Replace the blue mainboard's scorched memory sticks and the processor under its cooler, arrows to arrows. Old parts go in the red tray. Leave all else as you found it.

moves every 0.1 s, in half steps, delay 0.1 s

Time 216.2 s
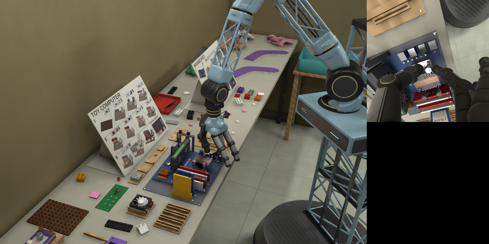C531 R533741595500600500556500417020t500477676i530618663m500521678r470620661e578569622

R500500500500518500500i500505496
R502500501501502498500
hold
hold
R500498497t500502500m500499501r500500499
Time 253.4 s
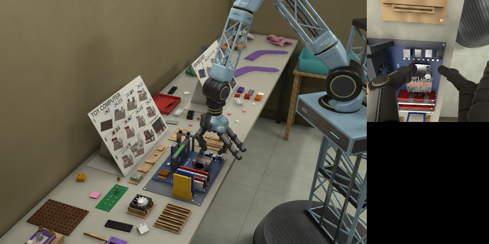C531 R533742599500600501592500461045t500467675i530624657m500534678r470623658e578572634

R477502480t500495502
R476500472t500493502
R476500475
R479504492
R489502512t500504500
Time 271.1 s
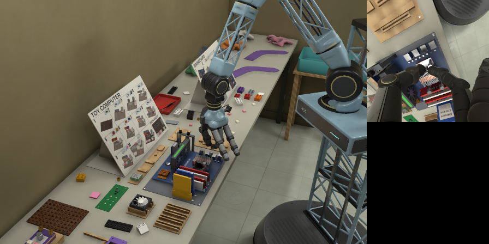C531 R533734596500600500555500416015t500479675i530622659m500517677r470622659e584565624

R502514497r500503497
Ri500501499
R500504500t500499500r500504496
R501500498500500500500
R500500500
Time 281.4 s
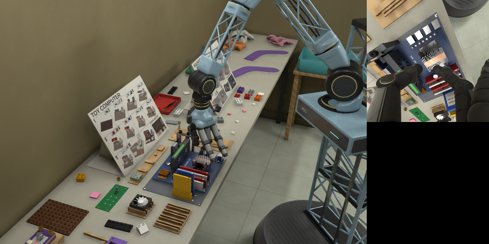C531 R522732586501600500553500415023t500476676i530623659m500522678r470623659e579568621

R522518424500516500500
R515518456500510500500
R506516485
R500510500
hold
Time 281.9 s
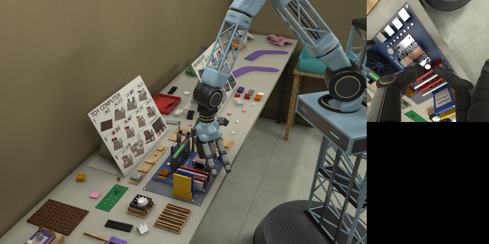C531 R525736575501600500545500411023t500476676i530623659m500522678r470623659e575570612

hold
hold
R500510500
R498520499
R497524498
R498520499
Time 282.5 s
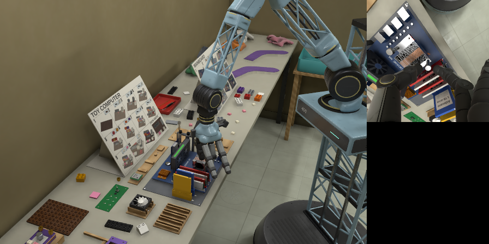C531 R525738576501600500545500411023t500476676i530623659m500522678r470623659e574571612

R501512498
hold
hold
hold
Rt500504500i500502498m500497500r500502498
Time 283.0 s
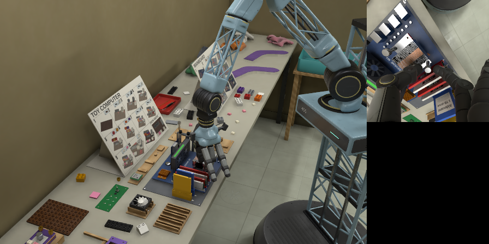C531 R525741575500600500545500411023t500476676i530623659m500522678r470623659e572573611

Rt500505500m500495500
Rt500505500m500495500
Rt500505500m500495500
Rt500505500m500495500
R500502500t500501499m500498499
Rt500504498i500501499m500493497r500501499
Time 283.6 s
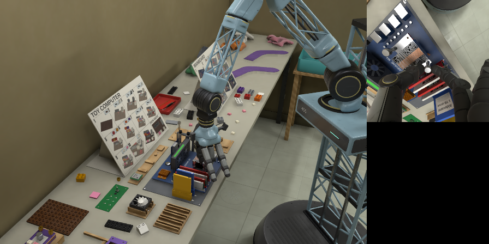C531 R525741575500600500545500411013t500481676i530622660m500517679r470622660e572573610

Rt500507497i500498502m500488495r500497502
Rt500509497i500494505m500486494r500493505
Rt500509497i500492506r500493506
R500500500i500491506m500486495r500495503
Ri500493505r500498501
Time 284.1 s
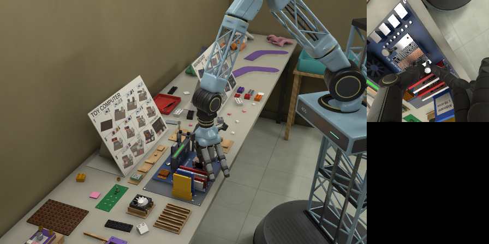C531 R525741575500600500545500411011t500482675i530614666m500515678r470611668e572573611

Ri500492505r500496502
Ri500492505r500493504
R500500500500482500500r500492504
R500500500499450502500i500495503r500493504
R500502500499426502500i500496502m500486494r500493503
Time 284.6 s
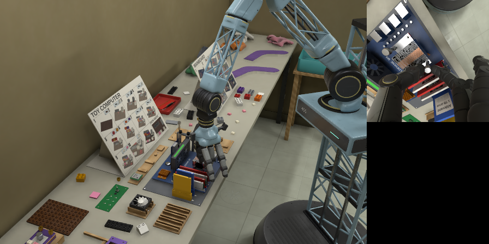C531 R525741575500600500554500416010t500482675i530603673m500515678r470602673e572573613

R500502500500418500500
R500500500500420500500i500498501r500495502
R500500500498420499500i500498501
R500498500498440499500
R500498500500472500500
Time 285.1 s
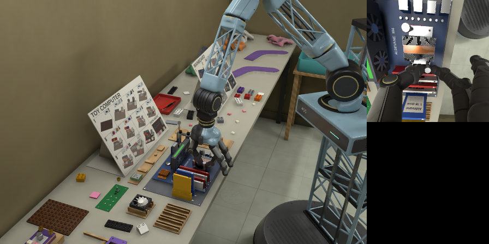C531 R525741575500600500597500475010t500482675i530599675m500515678r470595676e570578624

R500496497
R501494498
R499494502
hold
R500500500
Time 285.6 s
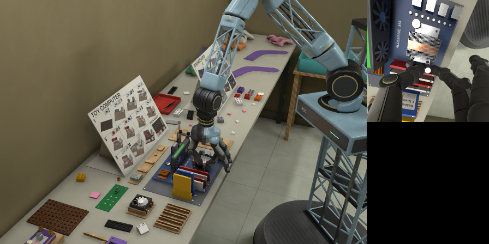C531 R525740575500600500598500481010t500482675i530599675m500515678r470595676e570577625

hold
hold
R500494500
R500490500t500508497i500498500m500488495
R500484500
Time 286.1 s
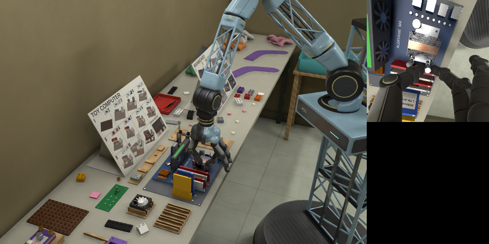C531 R525739575500600500598500481010t500482675i530597675m500515678r470595676e571576625

R502474501t500507497i500498501
R500448503i500498501
R498424506m500489495e547464528
R490414523
R482420547500504500500
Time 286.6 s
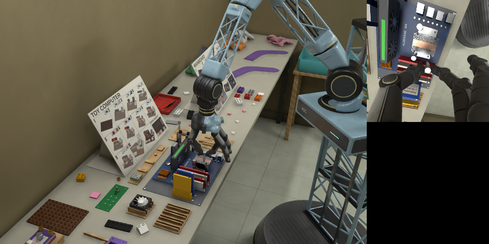C531 R525726576500600500598500481011t500482675i530595676m500515678r470595676e578571628

R474444571498506499500
R468472589498506499500
R461492598500506500500
R462498599500508500500
R465500599500508500500
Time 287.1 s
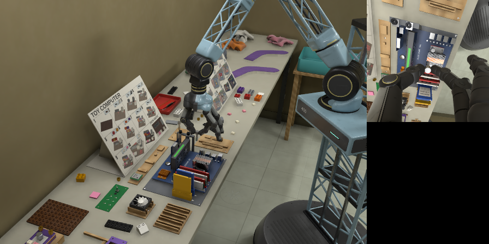C531 R516716600500600500597500475011t500482675i530595676m500515678r470595676e589567643

R465504599500508500500
R464508598502508501500
R465516596502506501500
R467528593500506500500
R467540593500508500500
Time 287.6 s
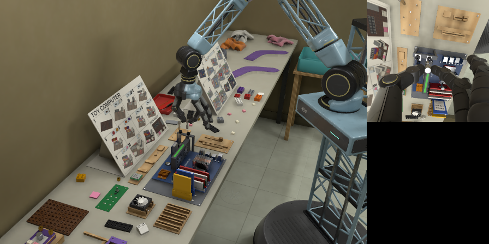C531 R506719627500600499595499469011t500482675i530595676m500515678r470595676e588574656

R468550586502506501500
R471556581502506501500
R471558578502506501500
R473558580502506501500
R473554572502506501500e481552538
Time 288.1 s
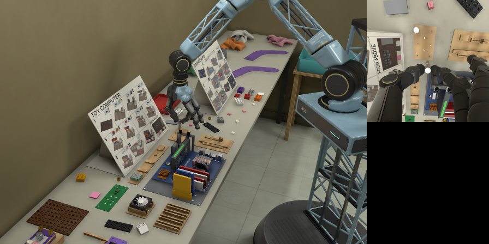C531 R498734650501600499593499463011t500482675i530595676m500515678r470595676e582588667

R479546562
R488534536502502501500
R496522509
hold
hold
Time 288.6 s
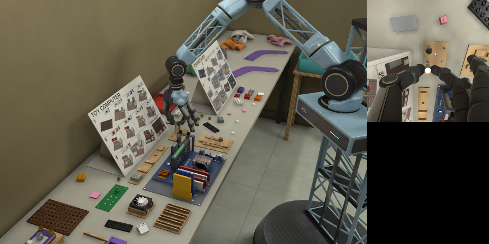C531 R495743658501600500592499461011t500482675i530595676m500515678r470595676e579595672

hold
R500500500
hold
R500504500501500498500
R500508497
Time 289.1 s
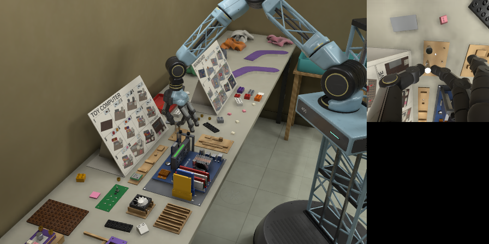C531 R495743658500600500592500461011t500482675i530595676m500515678r470595676e579595672

R500510497501500498500
R500510500
R500510500
R498512499
R500510500
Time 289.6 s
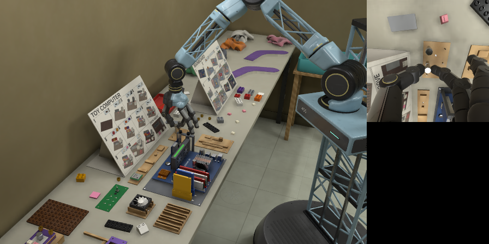C531 R495746658501600501592499461011t500482675i530595676m500515678r470595676e577597671

R501506498
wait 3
Rt500503499m500494498
R500500500t500499500m500499500
Rm500501500
hold
Rt500499500m500501500
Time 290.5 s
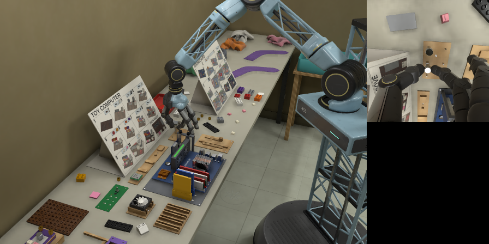C531 R495747658501600501592499461014t500480675i530595676m500517678r470595676e577598671

R500498500m500501500
R500494500t500496500m500503500
R500486500
R500478500t500498500i500510495m500503500r500510495
R502468497498502499500t500499500i500517491r500519489
R511456478498508499500t500499500i500517490r500520488
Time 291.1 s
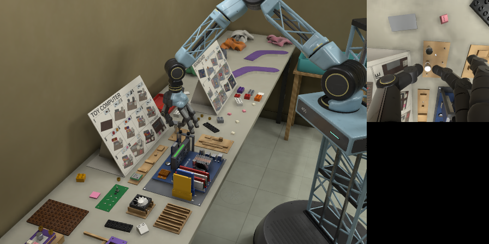C531 R495744658501600501592499461020t500477675i530597675m500520678r470597675e578596671

R523444457500516500500i500516489m500501500r500518488
R529440439502520501500i500514490r500511492
R533442430500524500500i500510492r500507494
R536452422500526500500i500506495
R541464416500528500500r500504496
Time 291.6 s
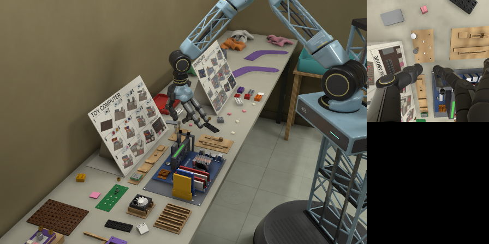C531 R502729644501600501584500446022t500476675i530622659m500522678r470621660e584579659

R545480411498530499500
R545494411498530499500
R542504411500530500500
R543512410500530500500
R542522411498530499500
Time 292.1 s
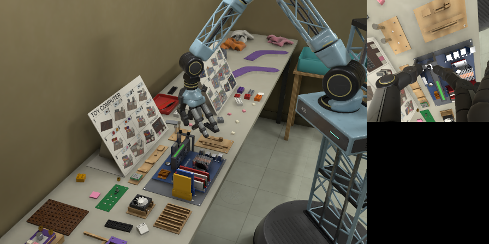C531 R513726619500600501565500424023t500476675i530625657m500522678r470621661e585569641

R540530417498528499500
R537534425500524500500
R531534439500520500500
R518528463500512500500
R506522489
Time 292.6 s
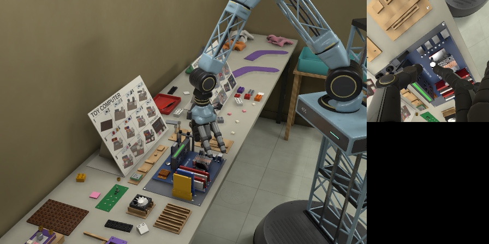C531 R522733601500600500547500412023t500476675i530625657m500522678r470621661e581568628

hold
hold
hold
R500500500
R500502500
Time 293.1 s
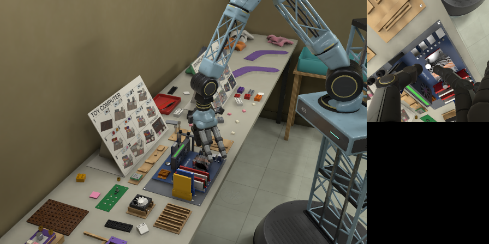C531 R523736599500600500546500411023t500476675i530625657m500522678r470621661e579570627

R500510500
R500518500
R498522499
R498522499
R500514500
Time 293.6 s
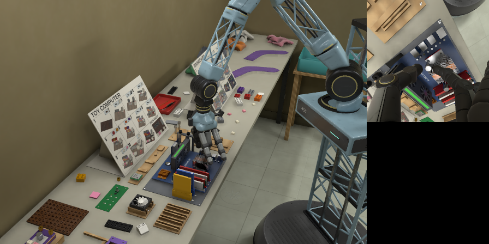C531 R523740599500600500546500411023t500476675i530625657m500522678r470621661e576572626

hold
hold
Rt500503500m500497500r500504496
Rt500504500m500496500
hold
Rt500504500m500496500
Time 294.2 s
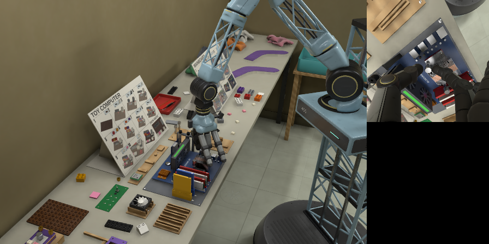C531 R523741599500600500546500411017t500479675i530625657m500519678r470620661e575573626

Rt500504500m500496500
Rt500504500m500499500
Rt500501500i500499501m500497499r500504496
Rt500504498i500495504m500491496r500501499
Rt500507497i500493506m500485494r500497502
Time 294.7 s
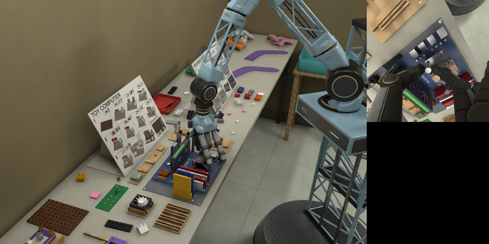C531 R523741599500600500546500411013t500481676i530624658m500517678r470620661e575573626

Rt500508497i500492506r500494505
Rt500508497i500492506r500494504
R500498500t500509497i500492506r500496503
Ri500492505r500497502
R500500500i500492505r500495503
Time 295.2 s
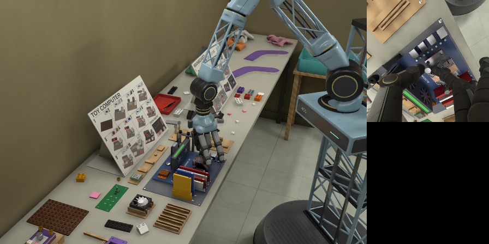C531 R523741599500600500546500411011t500482675i530612667m500516677r470611668e575573626

R500502500500482500500t500508497i500492505r500497502
R500500500500452500500i500492505r500497502
R500500500500428500500i500492505r500497502e501514548
R500500500498420499500i500494503r500498501
R500500500498418499500
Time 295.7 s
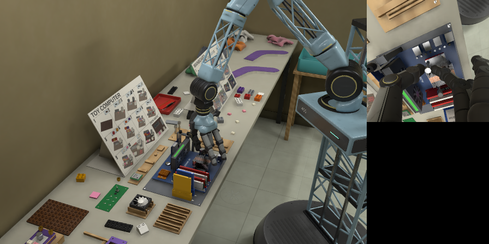C531 R523741599500600501577500436011t500482675i530600675m500516677r470605672e575576635

R500498500499420502500
R501498498499440502500i500498501r500498501
R500498500500472500500
R500496500
R501494498i500499500r500497501
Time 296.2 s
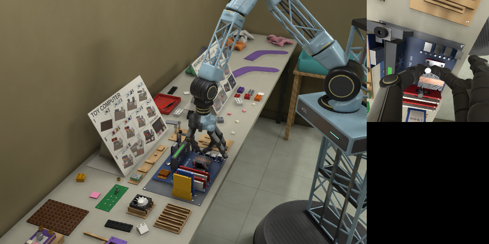C531 R523741599500600500598500482011t500482675i530596676m500516677r470603673e576578641

hold
R500498500i500499500r500497501
Rr500496502
Rr500495502
hold
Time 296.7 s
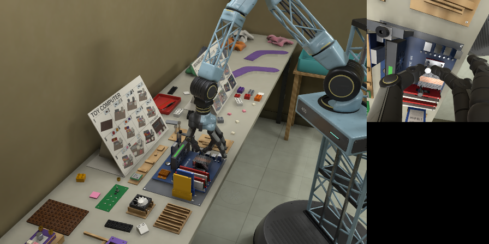C531 R523740599500600501598500481011t500482675i530594676m500516677r470598675e576577641

R500498500
R500492500t500507497m500488496
R500486500
R500480500m500489496
R493468512
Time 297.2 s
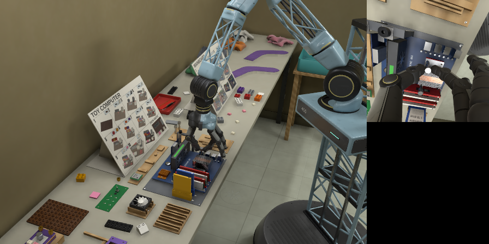C531 R523738599500600501598500481011t500482675i530594676m500516678r470595676e578576641

R480448530500504500500t500506498
R469434547498506499500
R464428558498506499500
R455440569500508500500
R448460579500510500500
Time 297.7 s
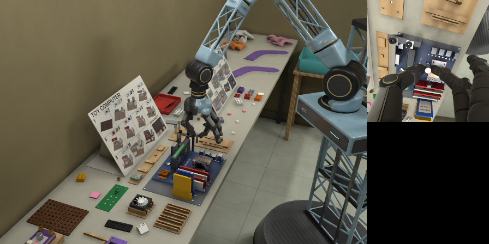C531 R517724608500600500597500478011t500482675i530594676m500516678r470595676e586571648

R443482585500510500500
R441496588500510500500
R443510585500512500500
R447528580502512501500
R453552572502508501500
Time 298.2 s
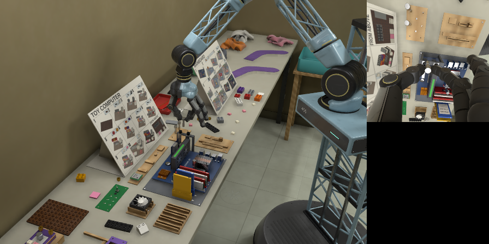C531 R501720633501600499594499467011t500482675i530594676m500516678r470595676e585579660

R460572560502506501500
R468580549502506501500
R473576542502506501500
R481560528
R492538514500502503500
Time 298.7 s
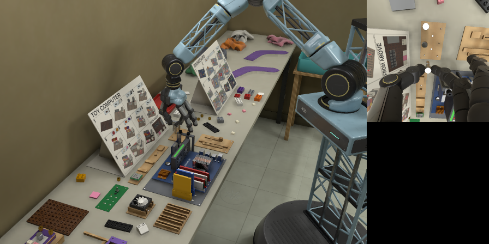C531 R492737647501600500592499462011t500482675i530594676m500516678r470595676e577593666

R500518500
R501504498
hold
hold
hold
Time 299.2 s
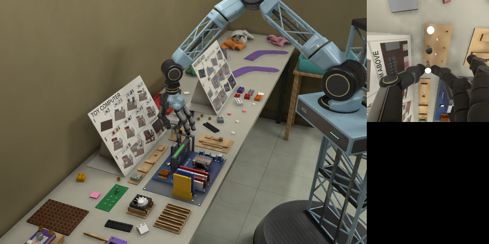C531 R491743649500600500592500461011t500482675i530594676m500516678r470595676e575596667

R501502498
R501508498500500497500
R501510498
R500510500
R500510500
R500512500
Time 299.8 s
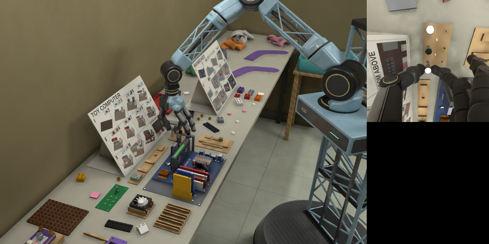C531 R491745648501600500592499461011t500482675i530594676m500516678r470595676e574597667

R500512500
R500508500
hold
hold
Rt500504498m500493497
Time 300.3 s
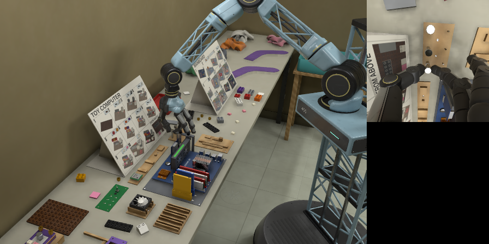C531 R491747648501600500592499461011t500482675i530594676m500516678r470595676e573599667

R500498500t500501500m500498500
Rt500499500m500501500
R500500500
Rt500499500m500501500
R501498498t500499500
R501492498t500496500m500504500
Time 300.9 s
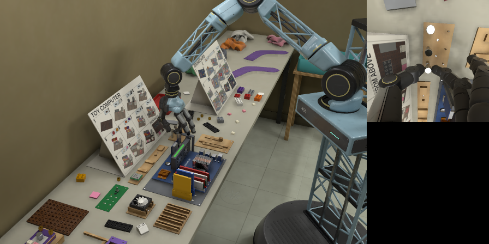C531 R491747648501600500592499461014t500481676i530594676m500518678r470595676e573599667

R500486500
R500478500i500509496r500508496
R500468497t500498500i500519490r500517491
R506446482500504500500i500519489r500517490
R515426461500506500500i500515490r500516489
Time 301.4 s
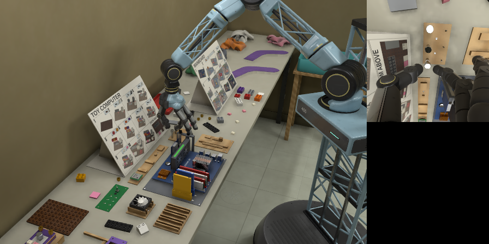C531 R491739647501600500592499460022t500476676i530610668m500522678r470609669e576593666

R524424435500510500500i500512491r500514490e528440466
R528438416500514500500i500509492e523444457
R535464404500516500500i500506495r500506495
R537482395500516500500i500503497
R538494391501516498500i500505496
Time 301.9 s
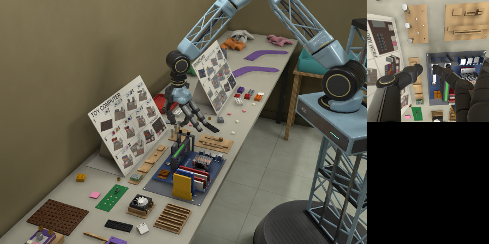C531 R498725627500600500587500450023t500476676i530621660m500522678r470623659e581581656

R536498392500516500500r500503497
R538500393500518500500i500502498
R541502393498518499500r500504496
R538512393498516499500
R536524399500516500500r500504496
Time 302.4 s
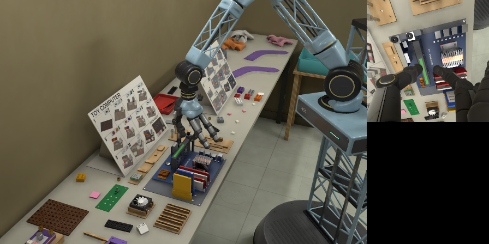C531 R509725597500600500577500437023t500476676i530625657m500522678r470622660e579573637

R531540413500514500500r500503497
R525548431500510500500
R513540462
R504524488
R502510501
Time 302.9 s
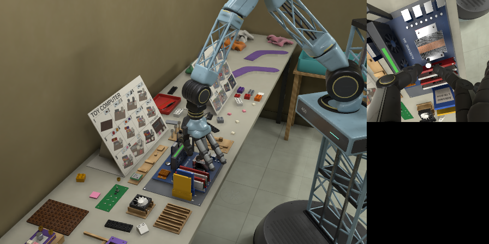C531 R515736580500600501571500430023t500476676i530625657m500522678r470621660e572575621

Rr500503497
R500500500
hold
R500502500r500503497
R500510500
R498518499r500503497
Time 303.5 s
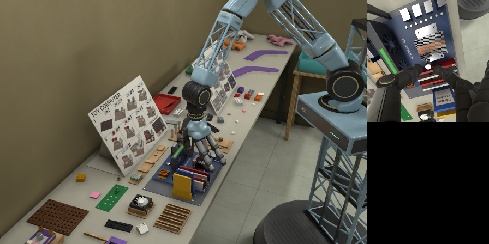C531 R515737580500600500571500430023t500476676i530625657m500522678r470619662e571576622

R500522497r500503497
R501522498r500503497
Rr500507494
hold
R500500500r500507493
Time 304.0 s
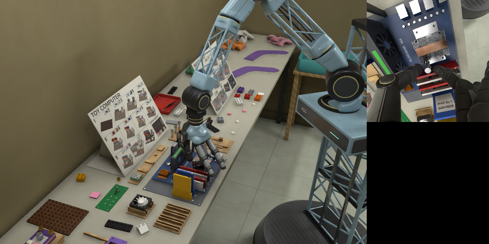C531 R515741580500600500571500430023t500476676i530625657m500522678r470622659e569578621

Rr500503497
Rt500501500m500498500r500501499
Rt500505500m500495500
Rm500495500
Rt500505500m500495500
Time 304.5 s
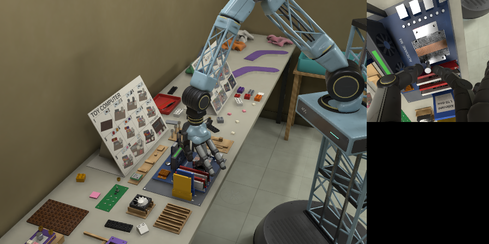C531 R515741580500600500571500430017t500479676i530625657m500519678r470622659e568578620

Rt500505500m500495500
Rt500501500m500498499
Rt500503499i500498502m500493497r500501499
Rt500507497i500493506m500488495r500497502
Rt500509496m500485494r500493506
R500498500i500492506r500492506
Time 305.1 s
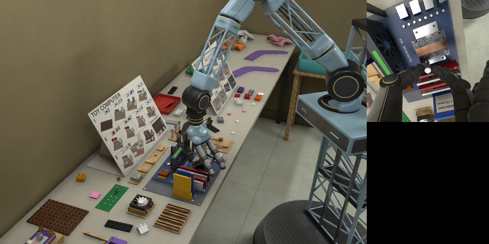C531 R515741580500600500571500430011t500481676i530622659m500516678r470620661e568578620

Rt500509496i500492506m500485494r500494504
Rt500509497i500492506r500495503
R500500500500496500500i500492505r500493504
R500500500500468500500i500492505r500492505
R500500500500438500500i500492505r500492505
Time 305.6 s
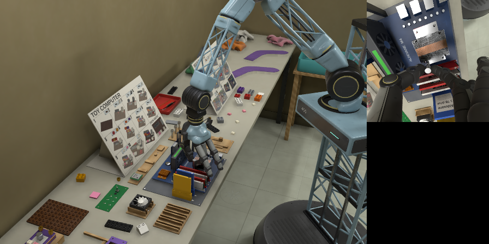C531 R515741579500600500572500431010t500482675i530610669m500516678r470608669e568578621

R500500500498422499500i500492505r500494503
R500500500498418499500
R500500500500418500500
R501500498500426500500i500499500r500496501e493522542
R501498498500456500500
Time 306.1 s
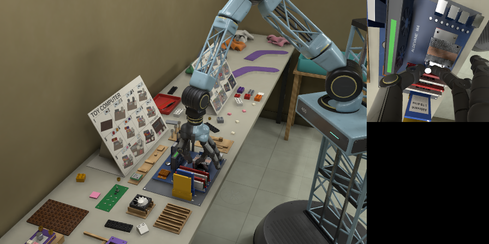C531 R515741580500600500600500500010t500482675i530600675m500516678r470599674e567584634

R499496502500486500500i500499500r500496502
R501494498500498500500i500497501
R500496500
Ri500497501
R500498500
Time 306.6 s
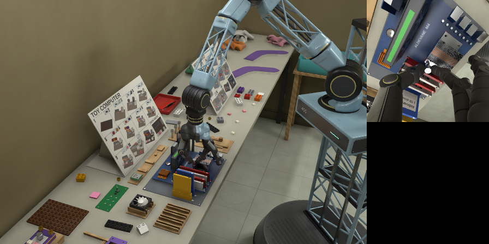C531 R515740580500600500599500513010t500482675i530596676m500516678r470595676e567584635

hold
hold
R500496500
R500490500t500508497m500486495
R500484500m500487495
